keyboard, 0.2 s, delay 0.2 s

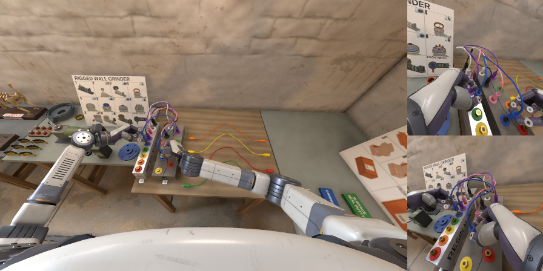R -197 554 334, -78 63 5, 4 -3 100, 3, tips 15 34 124, 16 59 126, 7 45 63, -10 43 56, -22 42 51. L -299 534 406, 78 62 -3, -4 0 -100, 2, tips 16 -35 124, 18 -59 125, 7 -45 63, -10 -43 56, -22 -42 51. Base. Head 0 52. Camera 655, 0 78 62, 100 0 0

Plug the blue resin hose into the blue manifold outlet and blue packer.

R> f4 x3 L> f4 x2
